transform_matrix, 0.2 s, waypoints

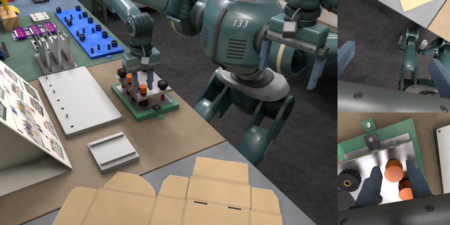R 384 -100 91, 0 0 -100, 94 -34 0, 37. L 308 319 284, 0 0 -100, 0 -100 0, 110. Base. Camera 958 595 657, -57 -57 -60, -71 70 0
right matrix: 0.340 0.940 0.000 0.384 0.940 -0.340 0.000 -0.100 0.000 0.000 -1.000 0.091; gripper: 0.037
left matrix: 1.000 0.001 0.002 0.308 0.001 -1.000 -0.001 0.319 0.002 0.001 -1.000 0.284; gripper: 0.110
base: 0.000 0.000 0.000

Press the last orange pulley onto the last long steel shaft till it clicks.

right matrix: 0.339 0.941 0.001 0.384 0.941 -0.339 0.000 -0.100 0.000 0.001 -1.000 0.096
left matrix: 1.000 0.001 0.001 0.309 0.001 -1.000 -0.001 0.319 0.001 0.001 -1.000 0.283
